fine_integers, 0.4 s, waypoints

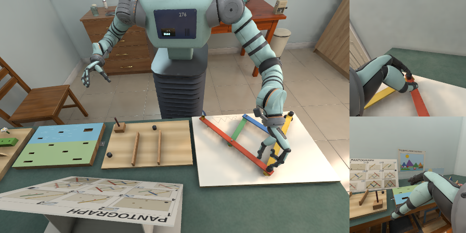R 358 -327 958, 61 55 -57, 79 -50 37, 81, tips 13 -10 103, 18 89 104, 3 90 105. L 617 365 877, 51 -40 -76, -62 -78 0, 18, tips 12 -18 104, 13 -59 105, 5 -36 62. Base. Camera 887 139 1380, -64 -15 -75, -16 99 -7
35818,-32678,95780,-22096,-15043,-13921,8060,1260,-1033,10330,1783,8897,10428,338,8962,10529,61748,36472,87698,25984,-9095,9562,1752,1245,-1751,10437,1264,-5898,10487,548,-3628,6219,0,0,0

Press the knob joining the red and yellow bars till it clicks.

35781,-32652,95785,-22092,-15046,-13933,8060,1258,-1031,10331,1784,8896,10429,337,8961,10529,61786,36443,87401,25979,-9095,9567,1861,1261,-1736,10436,1255,-6032,10500,544,-3624,6225,19,-37,-1
